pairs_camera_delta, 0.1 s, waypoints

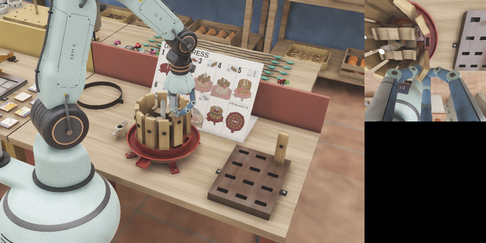R -11 -31 1306, -3 81 59, 56 50 -66, 8, tips 0 -17 146, 6 7 142, -6 7 143. Base. Camera 946, 2 -82 -58

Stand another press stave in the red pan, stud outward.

position x=-1 y=+26 z=+18 rotation rx=+0.3 ry=-0.2 rz=+0.2 grip=-8 thumb thumb_x=+0 thumb_y=+23 thumb_z=-13 index index_x=-9 index_y=-17 index_z=-10 middle middle_x=+9 middle_y=-18 middle_z=-10 | base forward=+0 left=+0 turn_left=+0.0
